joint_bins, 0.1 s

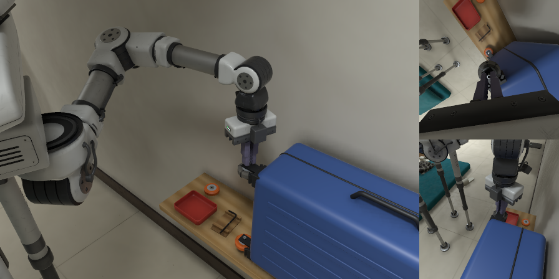R joints -60 110 81 117 69 88 -148, 658 -18 345, 1 0 -100, 100 -1 1, 8. Torso joints 506. Base. Camera 285 -598 878, 34 75 -57, 90 -43 -2

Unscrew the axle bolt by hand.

128 129 129 128 128 128 121 53 128 128 128 128
